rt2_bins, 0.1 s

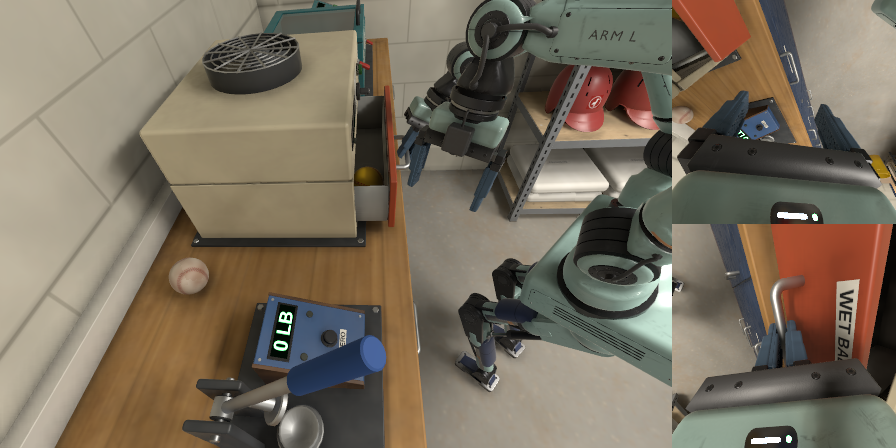R 370 188 79, 25 43 -87, 61 62 48, 12. L 160 350 200, 0 24 -97, -97 -25 -6, 94. Camera -41 713 566, 55 -39 -74, -65 -75 -9

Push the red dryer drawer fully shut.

0 136 135 128 128 128 128 255 128 128 128 128 128 128 0
